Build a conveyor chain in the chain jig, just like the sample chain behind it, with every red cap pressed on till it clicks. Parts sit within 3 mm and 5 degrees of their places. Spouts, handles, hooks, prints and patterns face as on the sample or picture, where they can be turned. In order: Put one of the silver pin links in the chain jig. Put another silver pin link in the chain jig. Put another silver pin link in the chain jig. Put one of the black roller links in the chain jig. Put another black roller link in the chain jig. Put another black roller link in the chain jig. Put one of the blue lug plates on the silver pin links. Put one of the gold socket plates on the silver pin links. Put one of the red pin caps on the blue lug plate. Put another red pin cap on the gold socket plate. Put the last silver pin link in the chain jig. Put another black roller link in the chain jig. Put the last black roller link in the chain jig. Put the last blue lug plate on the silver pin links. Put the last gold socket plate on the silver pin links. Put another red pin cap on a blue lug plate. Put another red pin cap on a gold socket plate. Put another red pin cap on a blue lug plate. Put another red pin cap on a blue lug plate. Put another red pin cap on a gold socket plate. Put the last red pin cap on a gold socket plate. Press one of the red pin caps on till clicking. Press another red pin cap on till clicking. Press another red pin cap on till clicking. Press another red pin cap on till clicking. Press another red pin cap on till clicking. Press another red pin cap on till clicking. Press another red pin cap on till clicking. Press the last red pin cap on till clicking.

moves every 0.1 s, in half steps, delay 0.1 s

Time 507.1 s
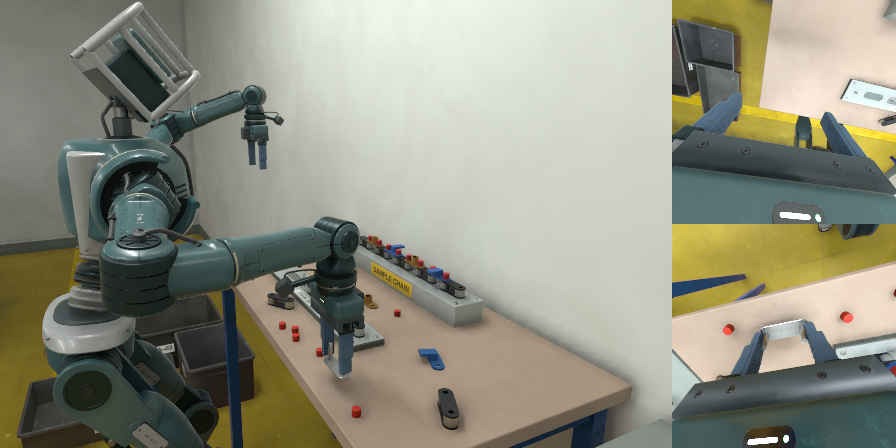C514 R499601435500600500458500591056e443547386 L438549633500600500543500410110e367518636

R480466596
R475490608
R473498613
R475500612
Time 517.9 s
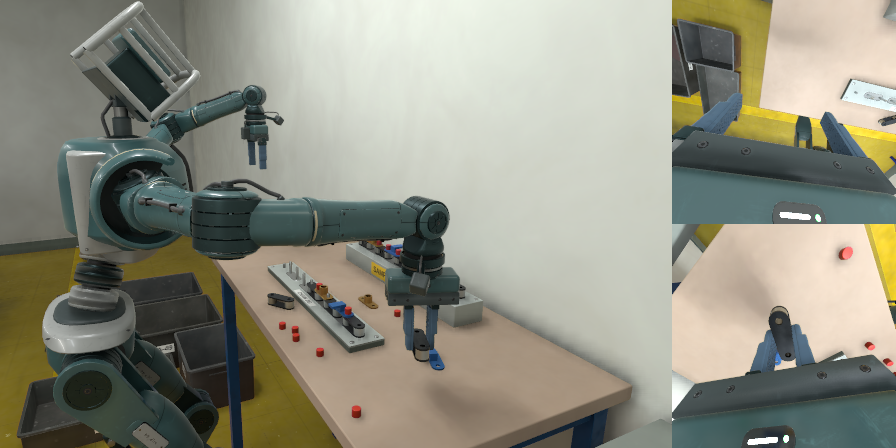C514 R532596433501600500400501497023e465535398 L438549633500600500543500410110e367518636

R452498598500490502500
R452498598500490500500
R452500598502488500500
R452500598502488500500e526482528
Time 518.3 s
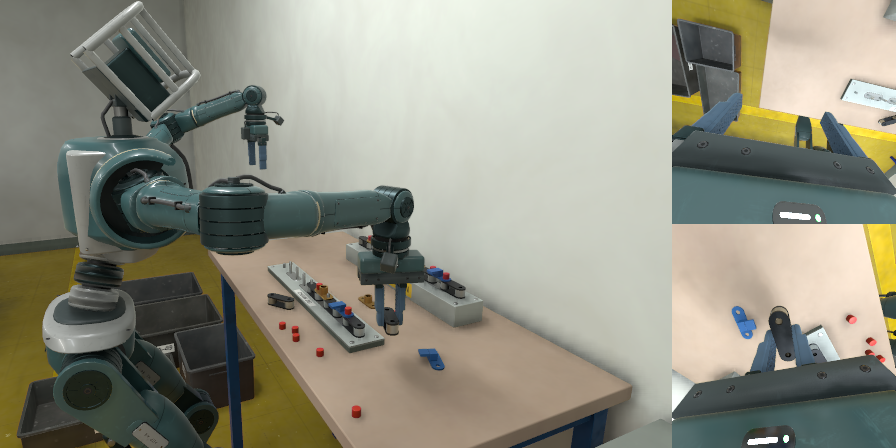C514 R522596454501600500401500490023e469534401 L438549633500600500543500410110e367518636

R452500598502490502500
R452498598500490500500
R450500597500490500500
R450500597502490500500
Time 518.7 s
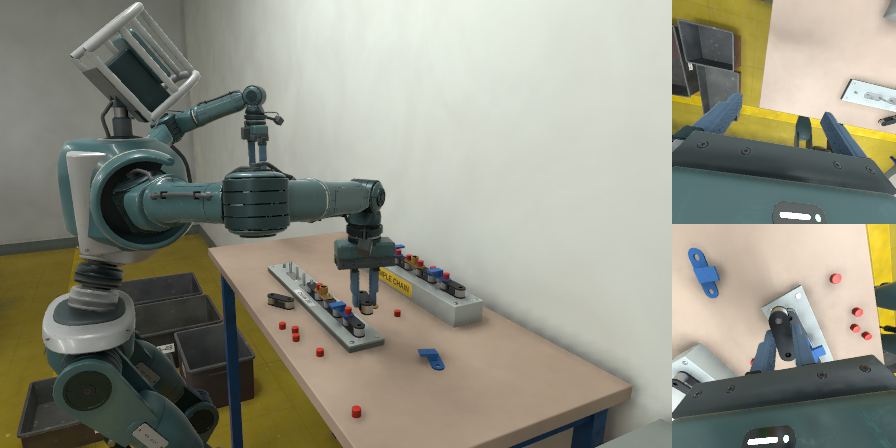C514 R511596474501600499402501482023e476530410 L438549633500600500543500410110e367518636

R452500598502490502500
R452500598500488502500e542478571
R452500598500488500500e538476573
R452500596500490500500
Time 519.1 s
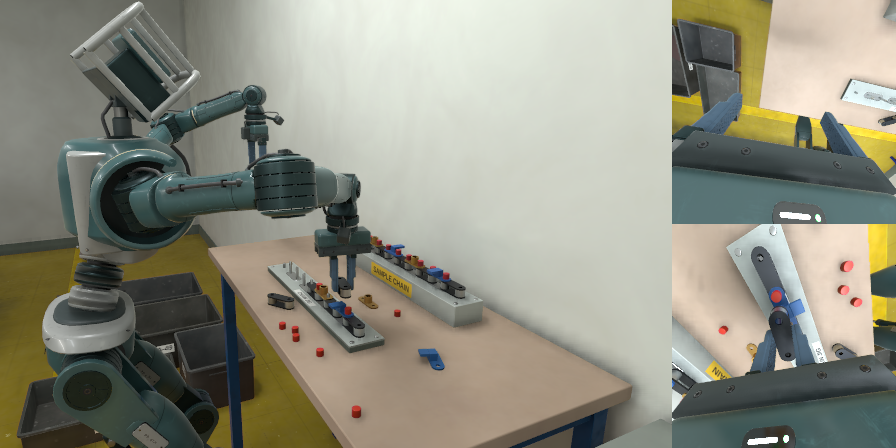C514 R501596495500600499403500474023e484526424 L438549633500600500543500410110e367518636

R450500597502490500500
R450500597502490500500
R452498596500490500500
R452500596500490502500e518492599
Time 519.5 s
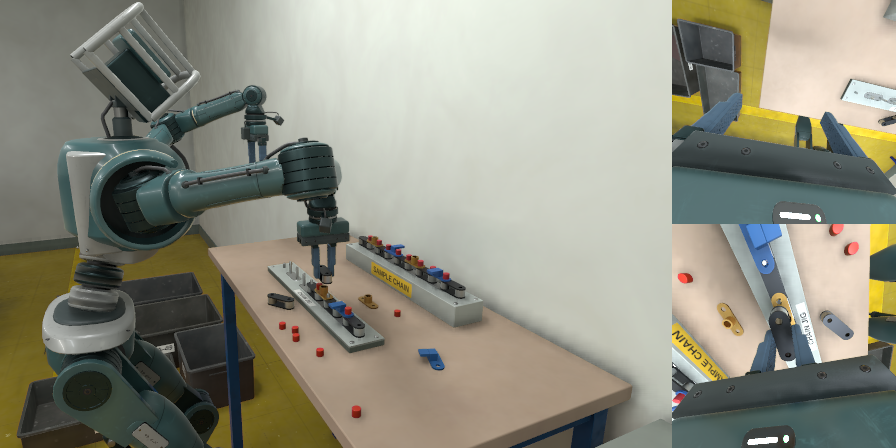C514 R491596515501600499405500467023e491524443 L438549633500600500543500410110e367518636

R452500598502488502500e511490601
R454502592502490500500
R457504584500490500500
R466506569500492500500
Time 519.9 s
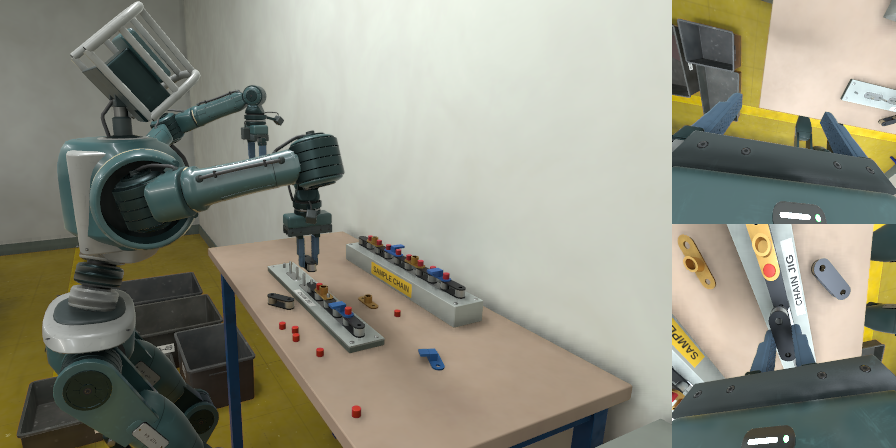C514 R482596534500600499408500460023e492523463 L438549633500600500543500410110e367518636

R476508550500494500500
R486508527
R495508510
R500506502
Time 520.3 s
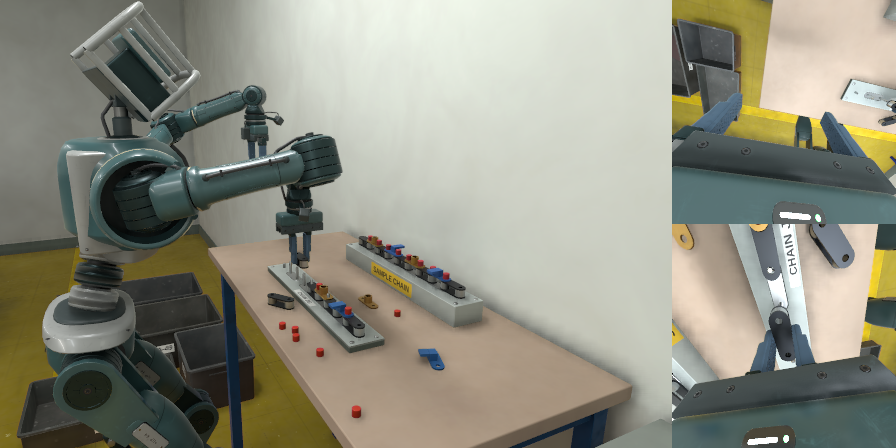C514 R478598542500600499409500458023e491525471 L438549633500600500543500410110e367518636

R502504500
hold
hold
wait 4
R500506498500502500500
